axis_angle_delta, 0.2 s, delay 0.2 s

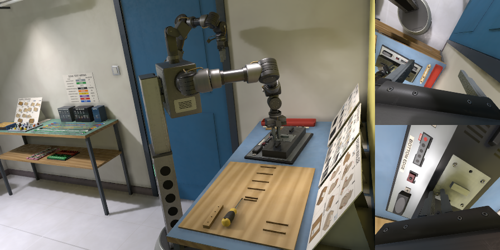R 541 -197 73, 0 0 -100, 100 -9 0, 15. L 430 289 509, 0 0 -100, 44 90 0, 110. Base. Camera -219 -1737 738, 16 94 -30, 97 -21 -15

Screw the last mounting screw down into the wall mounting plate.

right position: -0.1 0.0 -0.1; rotation: 0.00 0.00 1.00 50.7; gripper: 0.0
left position: 0.0 0.0 0.0
base: 0.0 0.0 0.0
